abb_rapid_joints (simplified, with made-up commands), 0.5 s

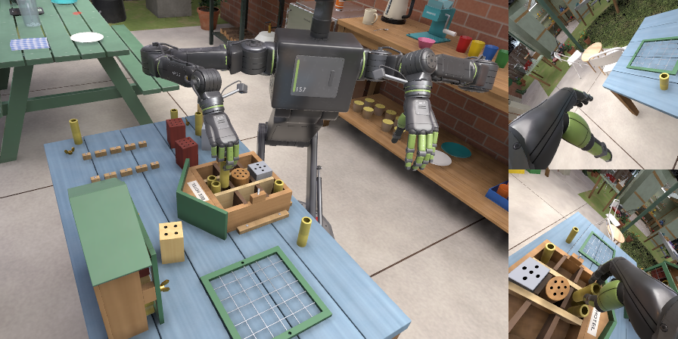R joints 84 79 -76 120 84 -61 14, 440 -290 166, 2 0 -100, 88 47 1, 20, tips 16 31 126, 20 67 125, 3 66 126, -10 40 66, -21 39 59. L joints 107 45 -84 110 -106 87 -116, 500 162 267, 0 0 -100, -100 0 0, 96, tips 15 12 123, 21 -106 124, 4 -106 125, -13 -107 122, -28 -104 102. Torso joints 364. Base. Camera 1280 -285 771, -80 7 -60, 3 100 8
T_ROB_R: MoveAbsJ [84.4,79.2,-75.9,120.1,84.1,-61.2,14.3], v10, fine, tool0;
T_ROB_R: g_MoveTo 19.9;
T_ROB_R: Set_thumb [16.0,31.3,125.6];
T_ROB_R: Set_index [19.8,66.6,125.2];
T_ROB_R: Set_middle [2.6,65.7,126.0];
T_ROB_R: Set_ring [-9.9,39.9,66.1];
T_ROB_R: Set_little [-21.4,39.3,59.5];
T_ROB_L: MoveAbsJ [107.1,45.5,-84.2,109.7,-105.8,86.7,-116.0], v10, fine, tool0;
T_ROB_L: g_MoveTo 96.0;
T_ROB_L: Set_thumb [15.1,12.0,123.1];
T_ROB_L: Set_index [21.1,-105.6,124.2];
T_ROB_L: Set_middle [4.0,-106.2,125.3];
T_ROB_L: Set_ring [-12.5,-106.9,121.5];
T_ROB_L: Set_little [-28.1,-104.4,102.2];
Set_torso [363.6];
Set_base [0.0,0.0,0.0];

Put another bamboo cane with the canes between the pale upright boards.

T_ROB_R: MoveAbsJ [82.8,79.5,-76.6,120.2,82.8,-59.3,14.3], v30, fine, tool0;
T_ROB_R: g_MoveTo 5.2;
T_ROB_R: Set_thumb [15.0,41.6,123.0];
T_ROB_R: Set_index [19.8,65.7,125.0];
T_ROB_R: Set_middle [3.6,57.3,122.7];
T_ROB_R: Set_ring [-9.9,40.0,65.7];
T_ROB_R: Set_little [-21.2,39.3,59.5];
Set_base [-0.1,-0.1,0.0];
